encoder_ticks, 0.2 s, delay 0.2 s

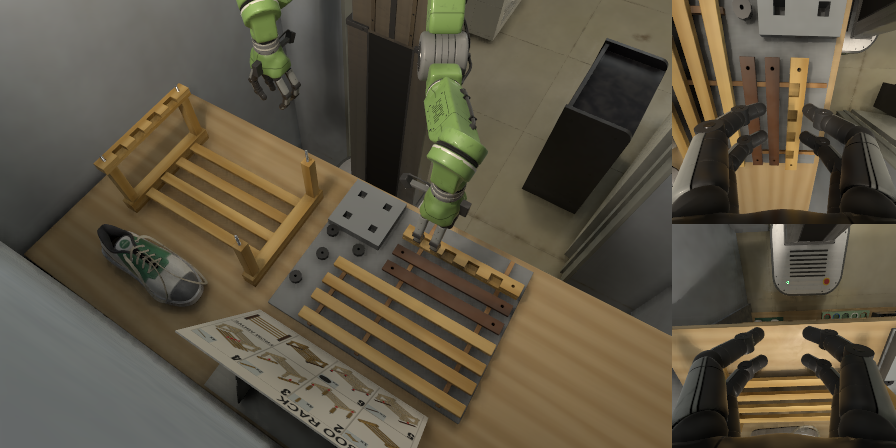R joints -17 -60 45 123 128 138 54, 221 -156 145, 0 0 -100, 0 100 0, 42, tips 18 -29 147, 18 29 147, -18 29 147, -18 -28 147. L joints 31 -38 67 80 126 140 96, 347 356 146, 0 0 -100, -100 -1 0, 39, tips 18 28 146, 18 -28 146, -18 -27 146, -18 27 146. Torso joints 826. Base. Camera 835 484 1024, -39 -31 -87, -56 83 -4
1860,1366,2555,3452,3499,3618,2663,42,18,-29,147,18,29,147,-18,29,147,-18,-28,147,2397,1613,2815,2959,3481,3643,3140,39,18,28,146,18,-28,146,-18,-27,146,-18,27,146,826,0,0,2048

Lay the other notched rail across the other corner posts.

1860,1366,2555,3452,3499,3617,2664,42,18,-29,147,18,30,147,-18,29,147,-18,-28,147,2397,1575,2722,3040,3543,3554,3204,39,18,28,146,18,-28,146,-18,-27,146,-18,27,146,826,0,0,2048
